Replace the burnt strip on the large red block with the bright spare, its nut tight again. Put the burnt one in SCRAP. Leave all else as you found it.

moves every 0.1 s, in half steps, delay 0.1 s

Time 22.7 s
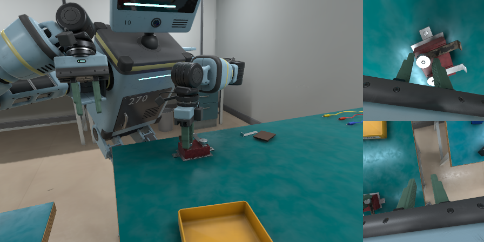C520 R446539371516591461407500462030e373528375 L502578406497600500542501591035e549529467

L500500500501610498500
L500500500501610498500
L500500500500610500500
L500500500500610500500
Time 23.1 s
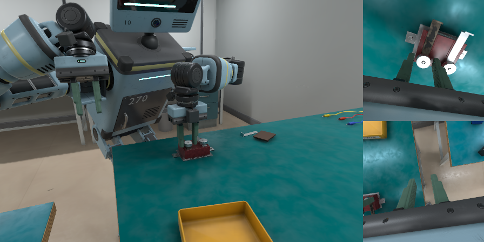C520 R446539371516591461407500462030e373528375 L502578406498600500595502530035e549529467

L500500500500610500500
L500500500500586500500
L500500500500540500500
hold
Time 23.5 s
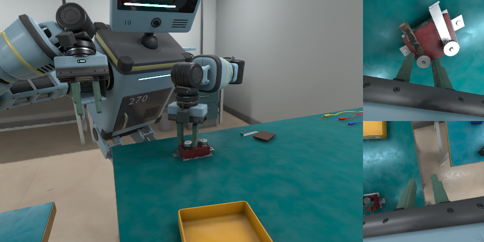C520 R446539371516591461407500462030e373528375 L502578406498600500590502456035e549528467

hold
L500500500500500500481
hold
hold
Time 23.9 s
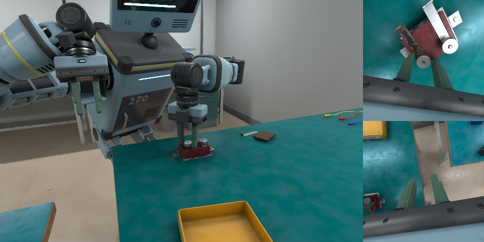C520 R446539371516591461407500462030e373528375 L502578406498600500588502452029e549528467

hold
L500500500500474500500
L500500500500430500500
L500500500500400500500
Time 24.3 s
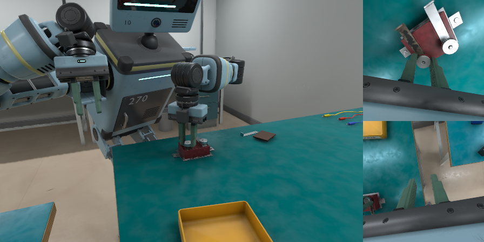C520 R446539371516591461407500462030e373528375 L502578406498600500591502459025e549528467

L500500500500392500500
L500500500500390500500
L500500500500390500500
L500500500500390500500
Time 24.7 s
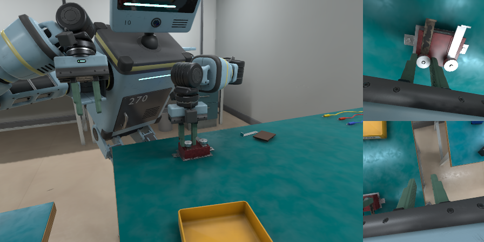C520 R446539371516591461407500462030e373528375 L502578406498600500593502536025e549529467

L500500500500390500500
L500500500500392500500
L500500500500392500500
L500500500500390500500
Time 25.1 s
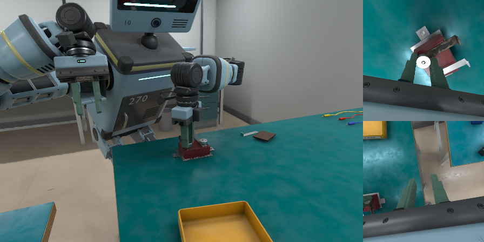C520 R446539371516591461407500462030e373528375 L502578405498600500537500593025e548529467

L502500501500390500500
L502500501500390500500
L502500501500390500500
L502500501500390500500
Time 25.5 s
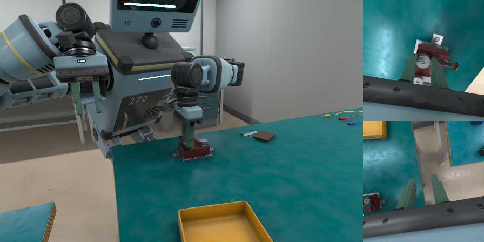C520 R446539371516591461407500462030e373528375 L502578405498600501456498590025e548530467

L499500502500390500500
L499500502500390500500
L499500502500390500500
L501500503500390500500
